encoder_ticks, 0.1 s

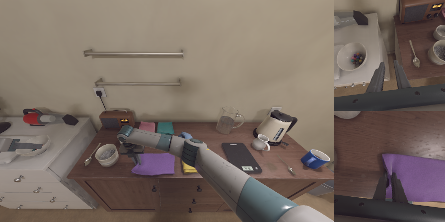R joints 61 -12 -80 69 57 -99 77, 534 185 125, 0 -9 -100, 0 -100 9, 13. L joints 82 103 -88 110 84 -50 9, 492 658 337, 57 0 -82, 0 -100 0, 26. Torso joints 750. Base. Head 0 35. Camera 142 4 801, 82 0 -57, 0 -100 0
2740,1910,1140,2836,2692,924,2928,13,2985,3222,1051,3302,3009,1480,2152,26,750,0,0,2048,2048,2445

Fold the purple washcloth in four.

2739,1911,1140,2834,2691,926,2927,9,2985,3222,1051,3301,3009,1480,2152,26,750,0,0,2048,2047,2445
